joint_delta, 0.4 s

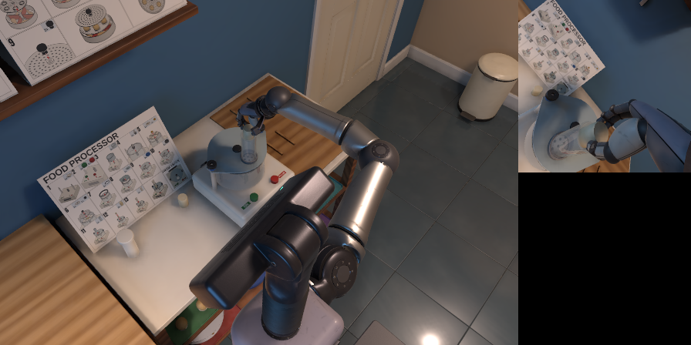R joints 140 76 40 90 -86 -51 10, 537 -401 331, 3 -1 -100, 100 2 3, 26, tips 13 19 104, 20 58 105, 5 57 105, -8 36 47. Torso joints 840. Base. Camera -90 198 1257, 42 -43 -80, -71 -70 0

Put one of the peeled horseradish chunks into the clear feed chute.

R502522493522471526513485t501514497i499493498m500494498r500500500 B500500500
